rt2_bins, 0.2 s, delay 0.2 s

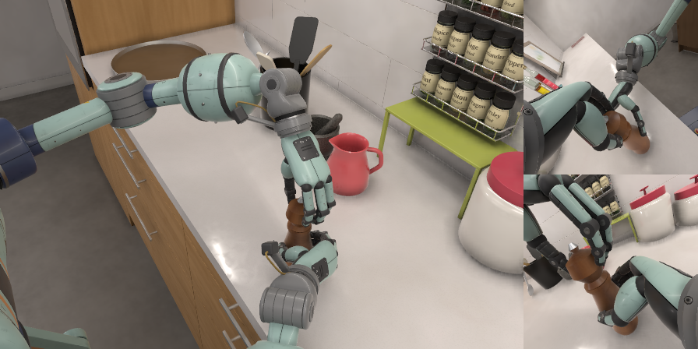R 583 -29 997, 15 85 -50, 99 -16 1, 46, tips 15 15 124, 21 75 125, 4 78 126, -12 74 122. L 582 -29 1085, 0 0 -100, 5 100 0, 42, tips 15 -18 124, 21 -75 126, 4 -75 126, -12 -67 122. Camera 226 -494 1636, 40 67 -63, 86 -51 0

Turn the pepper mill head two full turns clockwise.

0 128 128 128 128 128 128 171 128 128 128 128 128 128 128 128 128 128 128 128 128 128 128 128 128 151 139 128 132 128 128 126 128 128 126 128 128 127 128
